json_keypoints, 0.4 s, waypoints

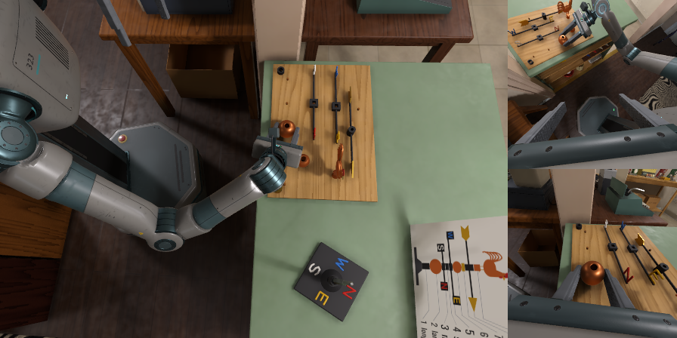R 680 -156 855, 33 70 -63, 91 -42 0, 53. L 358 59 1129, 7 -43 -90, -64 -71 29, 128. Base. Camera 571 -558 1780, -1 30 -95, 99 -15 -6
{"right": {"points": [640.8, -240.6, 930.4, 647.2, -140.9, 854.5, 713.6, -172.0, 854.7]}, "left": {"points": [349.8, 110.4, 1237.5, 310.8, 6.1, 1151.0, 405.2, 111.6, 1107.9]}, "base": [0.0, 0.0, 0.000]}

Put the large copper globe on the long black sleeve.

{"right": {"points": [640.4, -246.3, 962.2, 652.3, -148.8, 886.4, 709.5, -176.1, 886.7]}, "left": {"points": [349.7, 110.0, 1237.5, 310.8, 5.6, 1151.0, 405.2, 111.2, 1107.9]}, "base": [0.5, -0.2, 0.000]}
